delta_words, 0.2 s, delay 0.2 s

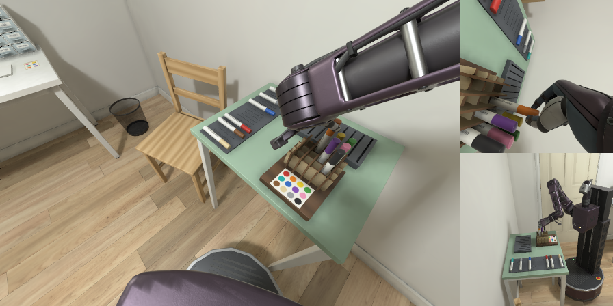R 229 245 273, 78 63 -3, 4 0 100, 4, tips 13 27 104, 15 50 106, 6 37 55, -8 34 50, -18 33 46. Base. Camera 410, 0 79 61, 100 0 0

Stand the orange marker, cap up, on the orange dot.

R up 9 tipaway 0 close 4t501515495i501486495m500501497r500501497l500501497 B500500500
